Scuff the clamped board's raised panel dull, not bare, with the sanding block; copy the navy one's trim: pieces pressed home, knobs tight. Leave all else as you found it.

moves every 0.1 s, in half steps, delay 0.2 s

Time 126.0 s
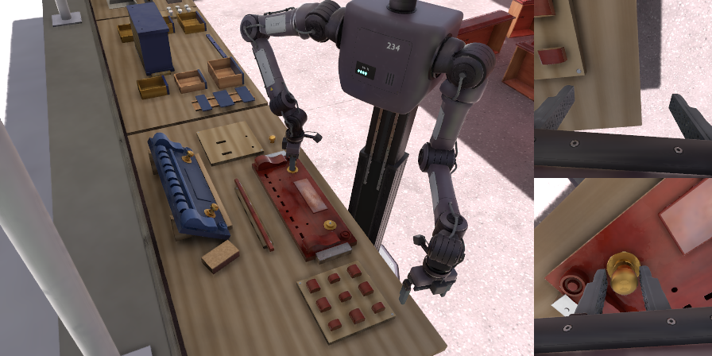C543 R527778563500600500485500401037e491663618 L611766411500600500598500521110e631712499

R502498501500390500500
R502498501500388500500
R503498499500386500500
R503500499500386500500
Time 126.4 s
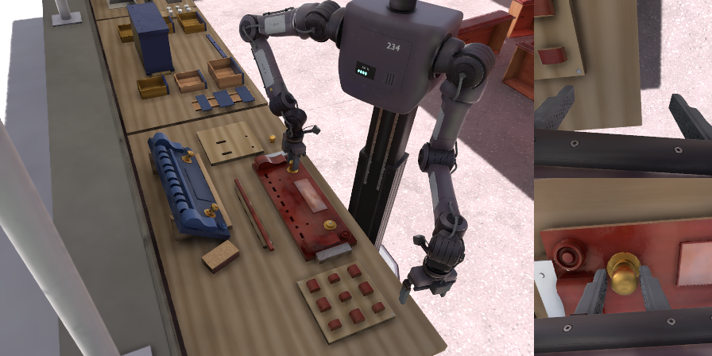C543 R527778563500600500559500419037e490662617 L610766411500600500598500521110e631712499

R502500501500388500500
R502500501500388500500
R502498501500386500500
R502498501500386500500
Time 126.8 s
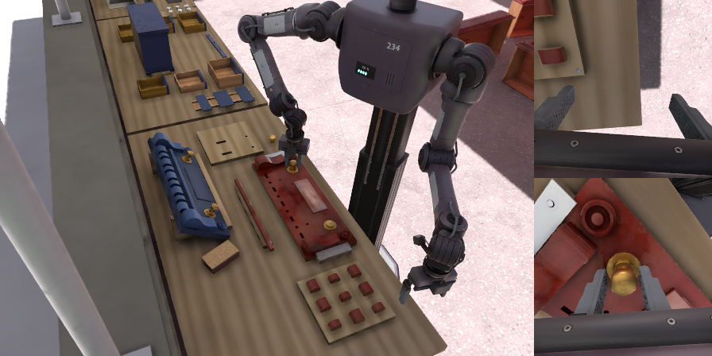C543 R527778563500600500600500493037e489662615 L611766411500600500598500521110e631712499

R502500501500388500500e489496491
R502500501500388500500
R502498501500386500500
R503498502500386500500
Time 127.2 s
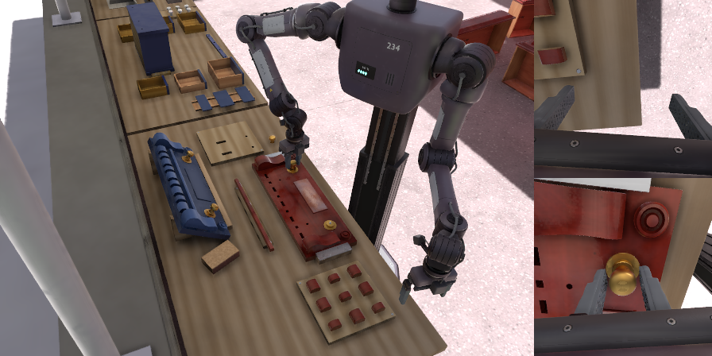C543 R527778563500600500570500572037e487661613 L611766411500600500598500521110e631712499

R502500501500388500500
R502500501500388500500
R502500501500386500500
R502498501500386500500
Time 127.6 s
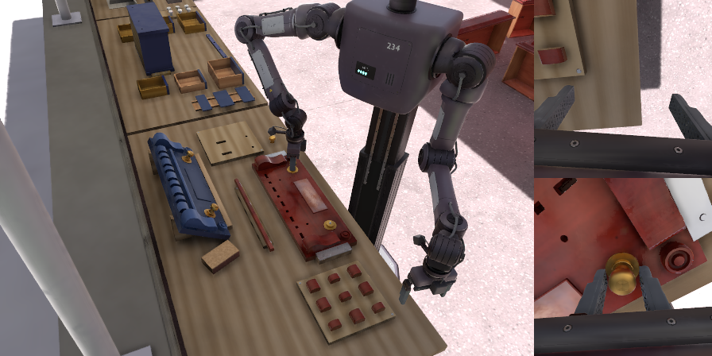C543 R527778563500600500490500599037e486661612 L611766411500600500598500521110e631712499

R500498500500388500500
R502500501500388500500
R503500502498386499500
R502498501498386499500
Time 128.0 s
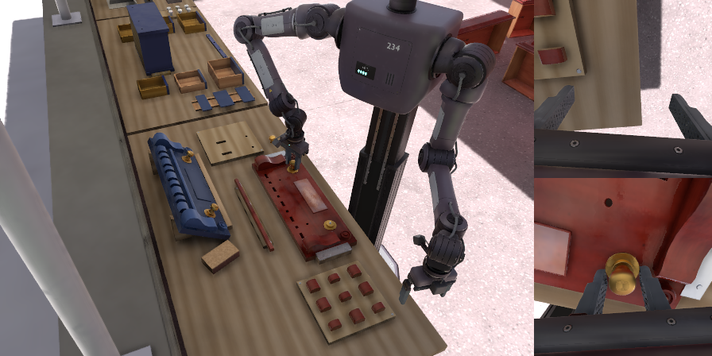C543 R527778563500600501417500556037e485661611 L610766411500600500598500521110e631712499

R502498501500386500500
R502500501500396500500
R502500501500436500500
R502500501500478500500
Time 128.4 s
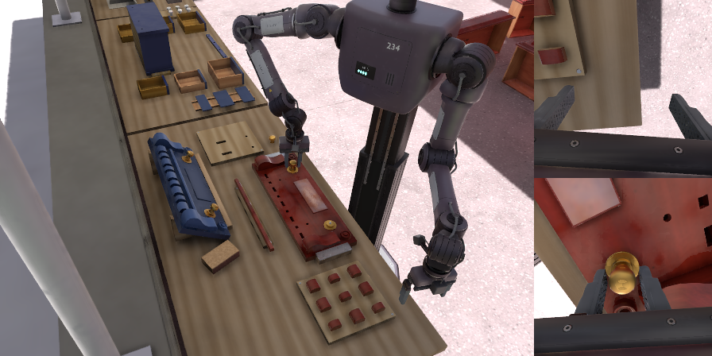C543 R527778563500600500403500475037e484660610 L611766411500600500598500521110e631712499

hold
hold
R503498502500500500463
hold
hold
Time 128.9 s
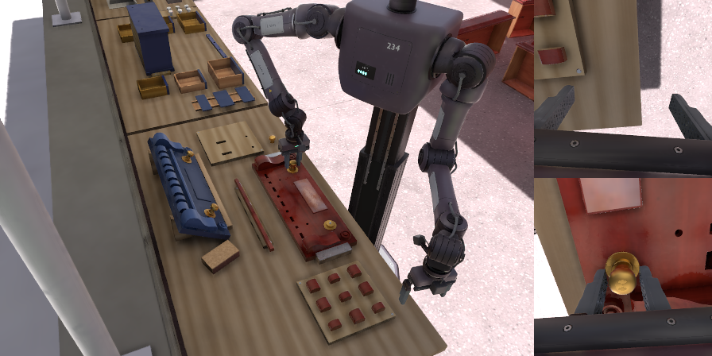C543 R527778563500600500406500466037e484660610 L611766411500600500598500521110e631712499

hold
R503500499499508502500
R503500499499550502500
R502500501500592500500e498500499
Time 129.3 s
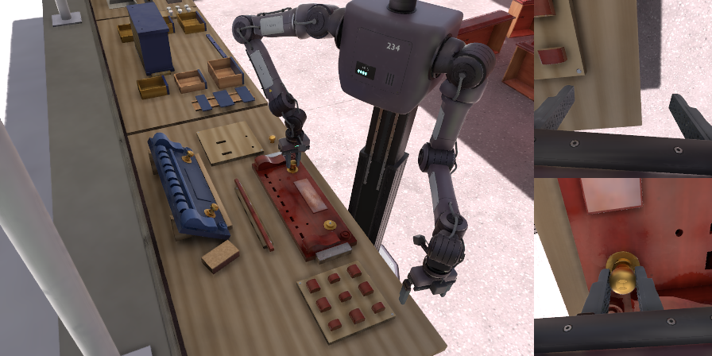C543 R527778563500600500405500468027e484660610 L610766411500600500598500521110e631712499

R502500501500610500500
R502500501500614500500
R500500500500614500500
R500500500500614500500
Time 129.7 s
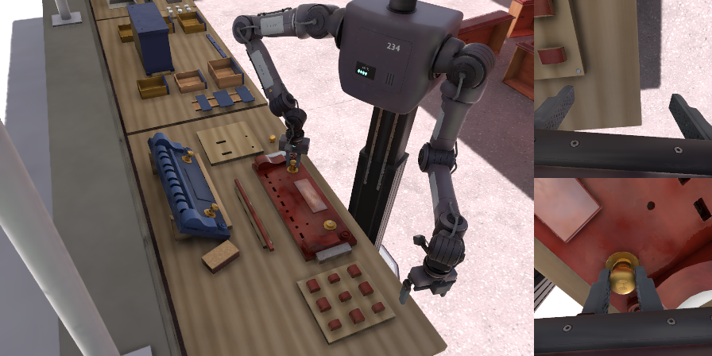C543 R527778563500600500410500544027e485660611 L611766411500600500598500521110e631712499

R500500500500614500500
R499500502500614500500
R499500502500614500500
R499500502500614500500
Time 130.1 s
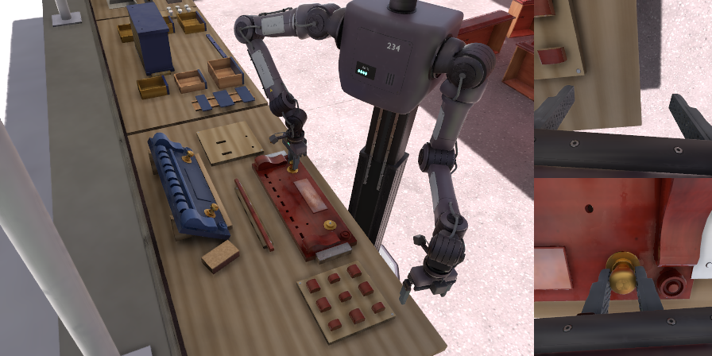C543 R527778563500600500477500597027e486661612 L611766411500600500598500521110e631712499

R499500502500614500500
R501500503500614500500
R499500504500614500500
R499500504500614500500
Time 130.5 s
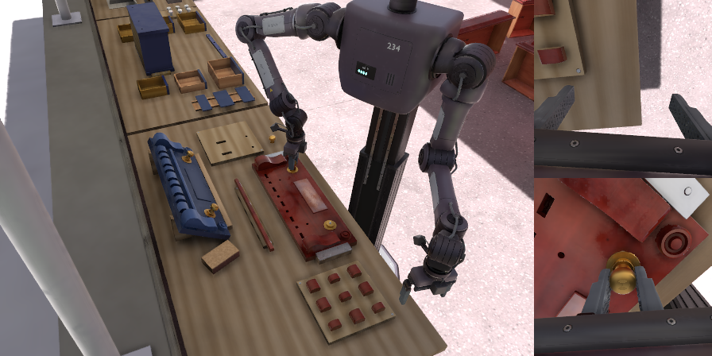C543 R527778563500600500560500580027e487662614 L611766411500600500598500521110e631712499

R499500504500614500500
R499500504500614500500e500500500
R501500506500614500500
R501500506501614498500
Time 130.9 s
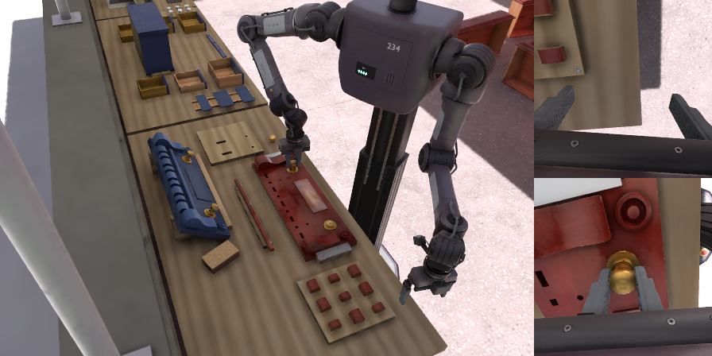C543 R527778563500600500600500505027e488662615 L611766411500600500598500521110e631712499

R502500504501614498500
R502500504500614500500
R502500504500614500500
R502500504500614500500
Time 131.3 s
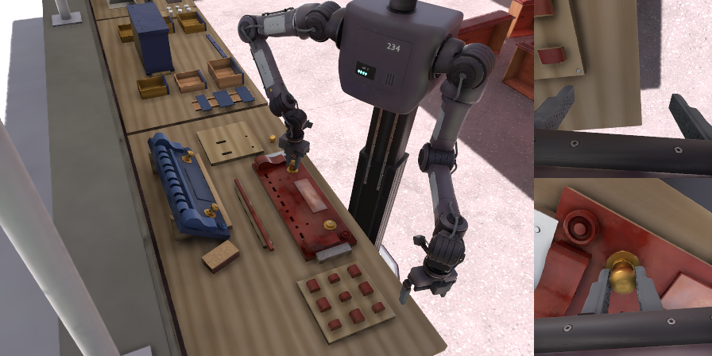C543 R527778563500600500567500426027e489662616 L611766411500600500598500521110e631712499

R503500502500614500500
R503500502500606500500
R503500502500566500500
hold
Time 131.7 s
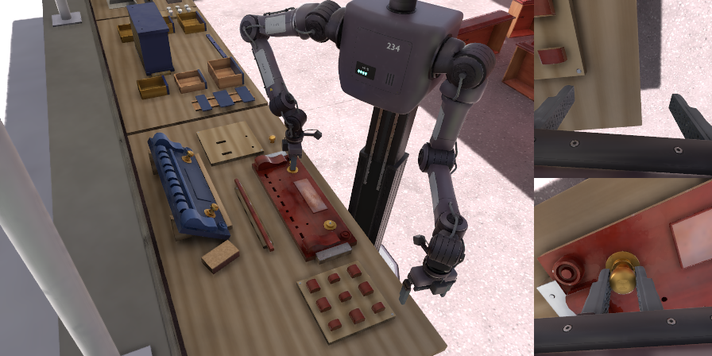C543 R527778563500600500488500401027e491663618 L610766411500600500598500521110e631712499

hold
hold
R503500502500500500510
hold
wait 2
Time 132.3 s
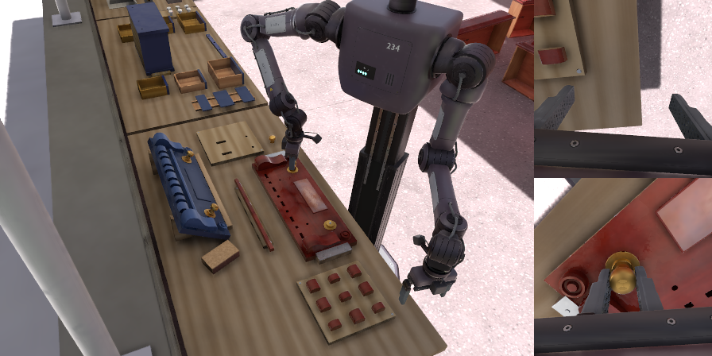C543 R527778563500600500479500402027e491663618 L610766411500600500598500521110e631712499

hold
hold
R501500498500474500500
R500500500500428500500
R502498501500396500500
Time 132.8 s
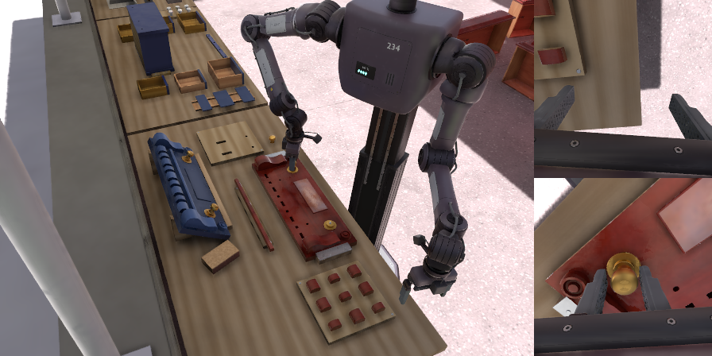C543 R527778563500600500482500402037e491663618 L611766411500600500598500521110e631712499

R503498502500388500500
R502498501500386500500
R502500501500388500500e488496489
R502500501500388500500
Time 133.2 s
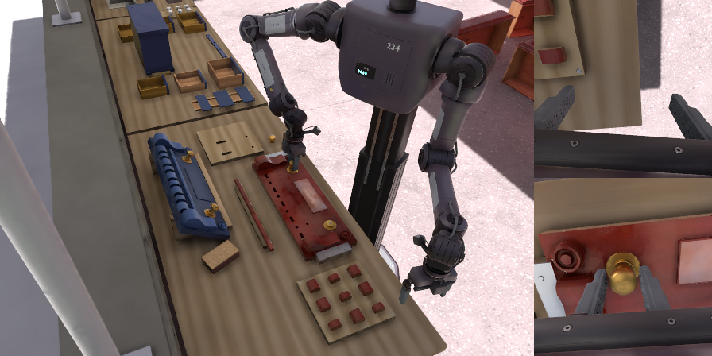C543 R527778563500600500556500417037e490663617 L610766411500600500598500521110e631712499

R500500500500388500500
R503498502500386500500
R503498502500386500500
R502500501500388500500
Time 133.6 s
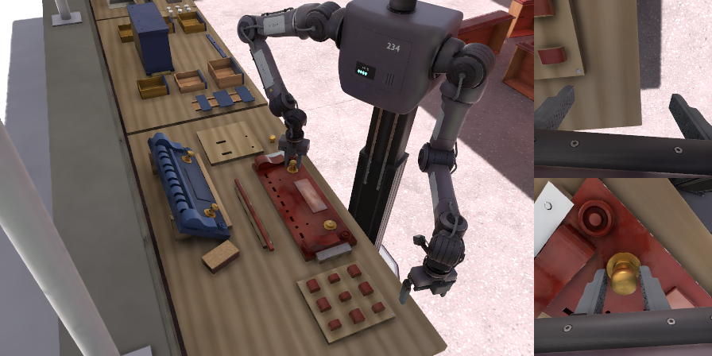C543 R527778563500600500599500489037e488662615 L610766411500600500598500521110e631712499

R502500501500388500500
R502500501500386500500
R502498501500386500500
R502498501500386500500
